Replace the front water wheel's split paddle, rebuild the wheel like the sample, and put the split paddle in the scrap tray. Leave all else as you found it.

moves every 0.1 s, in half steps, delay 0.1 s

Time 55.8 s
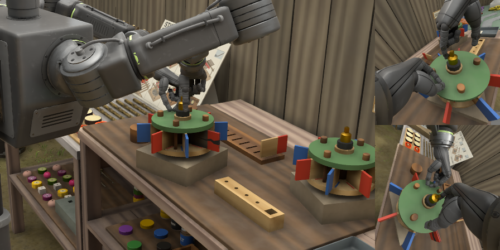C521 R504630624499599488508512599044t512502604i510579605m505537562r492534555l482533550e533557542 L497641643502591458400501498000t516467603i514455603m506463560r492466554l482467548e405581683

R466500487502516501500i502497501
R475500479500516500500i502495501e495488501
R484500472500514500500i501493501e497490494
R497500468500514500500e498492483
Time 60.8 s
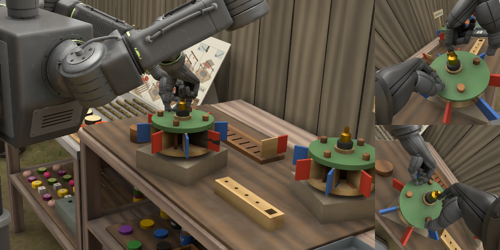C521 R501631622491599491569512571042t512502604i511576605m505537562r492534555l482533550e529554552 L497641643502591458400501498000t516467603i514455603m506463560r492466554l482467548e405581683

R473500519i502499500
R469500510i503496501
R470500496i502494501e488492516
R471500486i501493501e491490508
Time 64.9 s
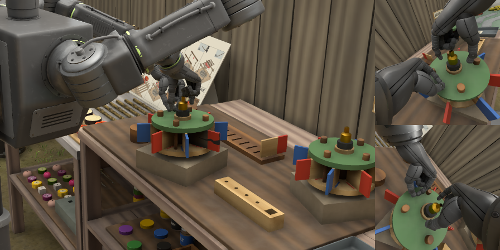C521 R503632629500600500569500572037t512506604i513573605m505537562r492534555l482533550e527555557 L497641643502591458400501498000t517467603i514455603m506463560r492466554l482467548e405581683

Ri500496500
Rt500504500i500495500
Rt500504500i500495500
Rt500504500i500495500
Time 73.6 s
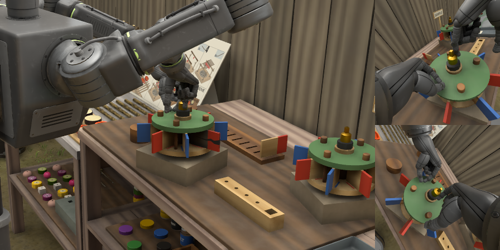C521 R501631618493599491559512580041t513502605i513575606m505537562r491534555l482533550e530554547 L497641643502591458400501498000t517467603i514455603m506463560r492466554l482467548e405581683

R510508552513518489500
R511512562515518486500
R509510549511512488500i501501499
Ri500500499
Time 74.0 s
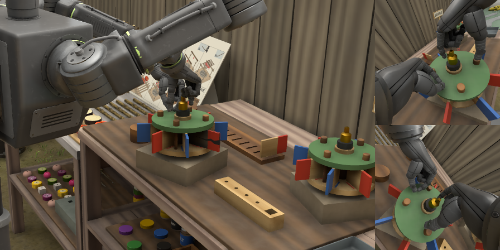C521 R503632627499600498568502573042t513502605i513576606m505537562r491534555l482533550e528554554 L497641643502591458400501498000t517467603i514454603m506463560r492466554l482467548e405581683

hold
hold
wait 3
R503500499
hold
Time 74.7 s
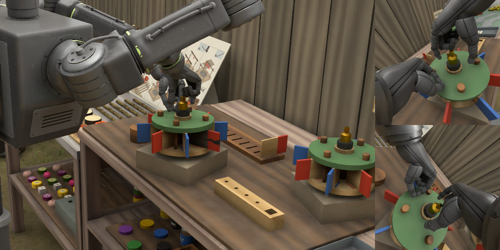C521 R503632629501600500569500572042t513502605i513576605m505537562r491534555l482533550e528555557 L497641643502591458400501498000t517467603i514454603m506463560r492466554l482467548e405581683

hold
hold
Rt500502500i500495501
Rt500504500i500493501
hold
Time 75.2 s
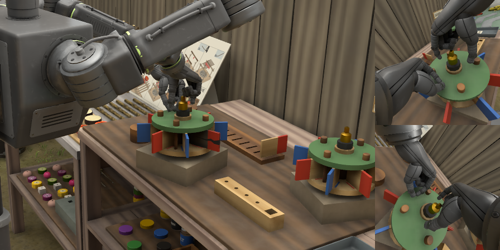C521 R504632629501600500569500572040t513503605i513574605m505537562r491534555l482533550e528555557 L497641643502591458400501498000t517467603i514454603m506463560r492466554l482467548e405581683

Rt500503500i500496500
Rt500503500i500497500
Rt500503500i500496500
Rt500503500i500495500
Rt500504500i500495500
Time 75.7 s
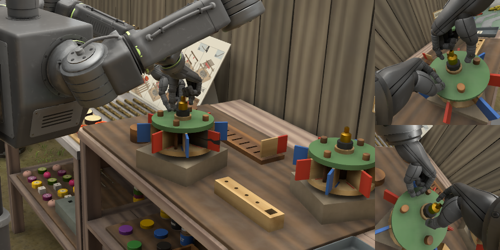C521 R504632629501600500569500572032t513507605i513568606m505537562r491534555l482533550e528555557 L497641643502591458400501498000t517467603i514454603m506463560r492466554l482467548e405581683

Rt500504500i500494500
Rt500504500i500494500
Rt500504500i500493500
Rt500505500i500493500
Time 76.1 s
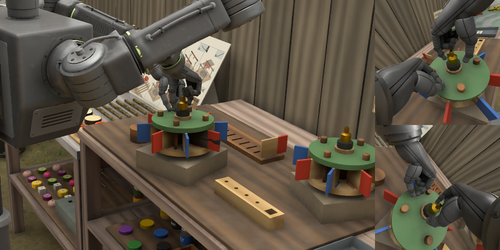C521 R504632629501600500569500572024t513512605i513560606m505537562r491534555l482533550e528555557 L497641643502591458400501498000t517467603i514454603m506463560r492466554l482467548e405581683

Ri500493500
Rt500505500i500498500
Rt499505500i500499499
R501502498500492500500t499505500
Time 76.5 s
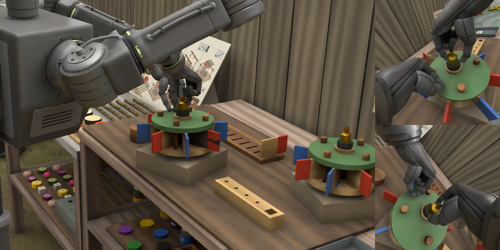C521 R504632630501600500569500572018t513517605i512556606m505537562r491534555l482533550e528555557 L497641643502591458400501498000t517467603i514455603m506463560r492466554l482467548e405581683

R501502498500454500500t500505500e514502464
R501502498499410502500t500506500
R499500497499382502500t500506500e524502426
R499500497499374502500t500505500
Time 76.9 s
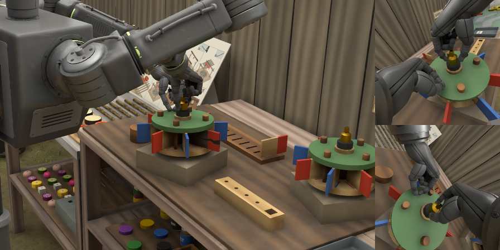C521 R504633629500600499543501590011t513523605i512557605m506537562r491534555l482533550e531556549 L497641643502591458400501498000t517467603i514455603m506463560r492466554l482467548e404581683

R498500499502384501500t500503499i501495499
R501498503503394502500t500508497i502488497m500500499r500500498l501500499e520540473
R500498504504404500500t501513495i503483495m500500497l501500498e537590473
R501496503503426502500t501515495r500500497e537600475
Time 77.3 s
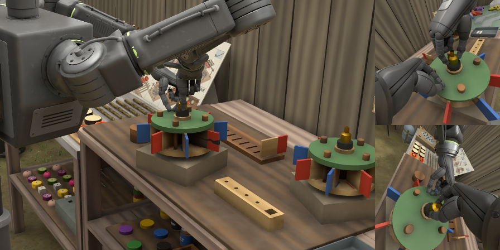C521 R504633629501600499484502599010t513525605i513556605m506537561r491534555l482533550e532556544 L497641643502591458400501498000t517468603i514455603m506463560r492466554l482467548e405581683

R500492500t501516495m500500497l500500498e522568485
R498488499m500500497r500500498l500500498e509530492
R498484499501496498500r500500498
R498482499m500500497r500500498l500500498
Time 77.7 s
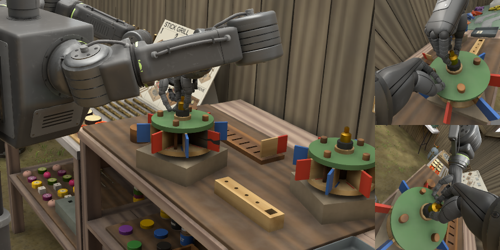C521 R504632630500600500453500588009t513524604i513555605m506537557r492533552l482533547e537569541 L497641643502591458400501498000t517468603i514455603m506463560r492466554l482467548e404581683

hold
Rm500500498r500500498l500501498
hold
Rm500501498r500501498l500501498
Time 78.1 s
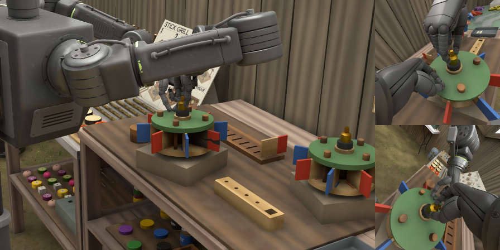C521 R504631630501600500453500588009t512524605i513556605m506537555r492533550l482534545e537569541 L497641643502591458400501498000t517468603i514455603m506463560r492466554l482467548e404581683

Rt502514496i502486496
Rt501506498i501494498m500500499l501500500
R498494499t500499500i500501500m500499501r500499501l500500501
Rt500499500
R499500497t500499500i500502500
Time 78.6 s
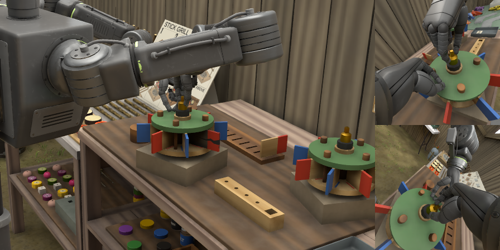C521 R504630630501600501453500588011t512523605i513556605m506537553r492534549l482534544e537569541 L497641643502591458400501498000t517468603i514455603m506463560r492466554l482467548e404581683

R501504498490500497500t500498500i500503500
R501504498480500491500t500496500i500504500
R500502500476500489500t500490500i500509500m500500504r500500502l501499502
Rt500486500i499513500m500500505r500501504l501499503
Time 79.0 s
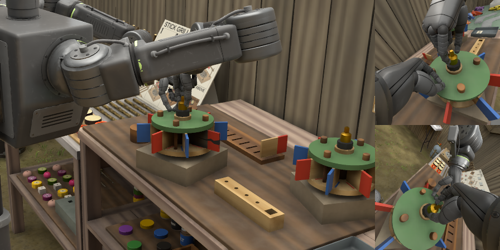C521 R504630629504600494453507588016t512520605i513560606m506537554r492533549l482534544e536568543 L497641643502591458400501498000t517467603i514455603m506463560r492466554l482467548e404581683

Rt500483500i499516500m500500505l500499502
Ri500510500m500500505r500501503l500500501
Rr500500502l500500501
Rr500500502
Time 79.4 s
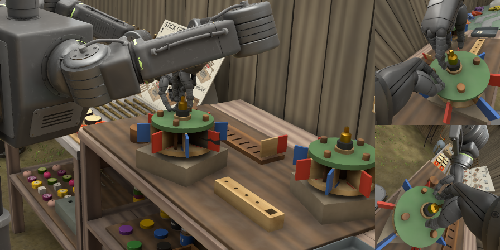C521 R504630629506599489453512588040t512503605i513576606m506536561r492534553l482533547e535566546 L497641643502591458400501498000t517467603i514455603m506463560r492466554l482467548e405581683

Rl500500501
Rl500500501
Rl500500501
Rl500500501
Rl500500501
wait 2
R499502474500506500500
R498502451500512500500l501500501
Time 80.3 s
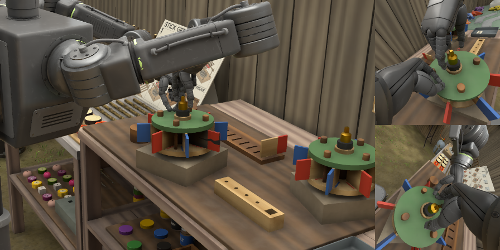C521 R504630629506599489453512588042t512502605i513576606m506536562r492534555l482533549e535566546 L497641643502591458400501498000t517467603i514455603m506463560r492466554l482467548e405581683

R499502442500518500500
R501500450500518500500
R508500463500518500500
R516500472500518500500e499488465
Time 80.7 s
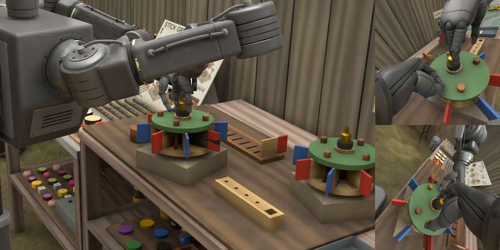C521 R504630620505599489462512592043t512502605i513578605m506536562r492534555l482533550e536564538 L497641643502591458400501498000t517467603i514455603m506463560r492466554l482467548e404581683

R524500482500520500500i499498500
R529500494500520500500
R530500508498520499500
R525500521498520499500i497501499
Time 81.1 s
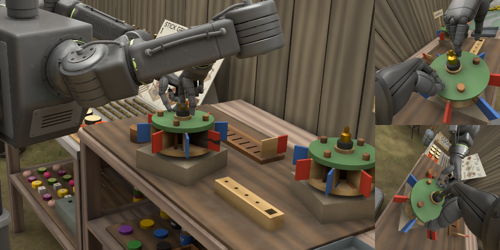C521 R507630617503599489473512595041t512502605i513574606m506536562r492534555l482533550e536563532 L497641643502591458400501498000t517467603i514454603m506463560r492466554l482467548e405581683

R510500531500520500500i498502499
R494500534500518500500
R479500529500518500500i500502500
R467500520500518500500i501502500
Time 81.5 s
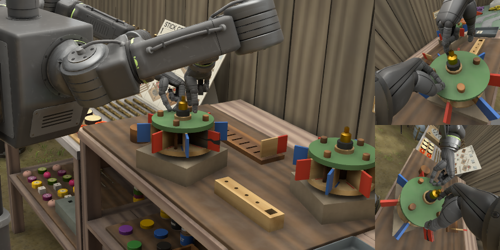C521 R509630622502599488484512598042t512502605i511575605m506536562r492534555l482533550e535562536 L497641643502591458400501498000t517467603i514455603m506463560r492466554l482467548e405581683

R461500508500520500500
R461500496500520500500i502500501
R465500485500518500500i502498501e492480507
R474500478500518500500i502496501e494482499
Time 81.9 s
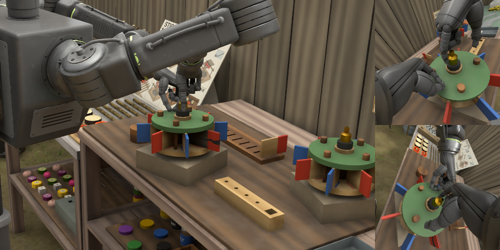C521 R503630623501599488496512599045t512502605i512581605m506536562r492534555l482533550e534559541 L497641643502591458400501498000t517467603i514455603m506463560r492466554l482467548e405581683

R484500472500518500500i501494501
R495500469500518500500i501493501
R507500472500518500500i500493501
R516500477500520500500
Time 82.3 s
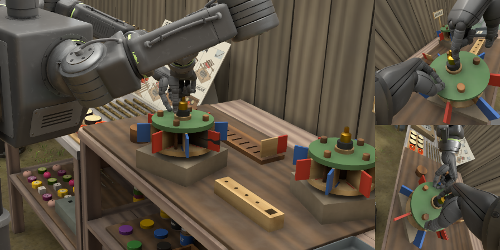C521 R500630618499599488508512599042t512502605i515575606m506536562r492534555l482533550e533557539 L497641643502591458400501498000t517467603i514454603m506463560r492466554l482467548e405581683

R526500487500520500500i498498500
R530500496500520500500i498501499
R527500513500518500500i499503499
R519500527500518500500
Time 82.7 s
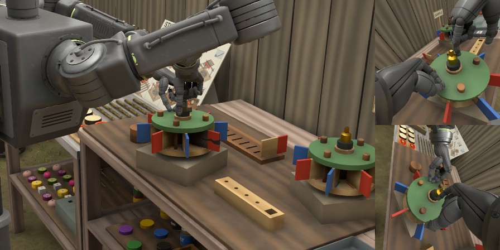C521 R504630617498599488518512598041t512502605i513574606m506536562r492534555l482533550e533557536 L497641643502591458400501498000t517467603i514455603m506463560r492466554l482467548e405581683

R503500534500518500500
R486500536500520500500i500502500e488488549
R474500529500518500500
R466500520500518500500i501501500
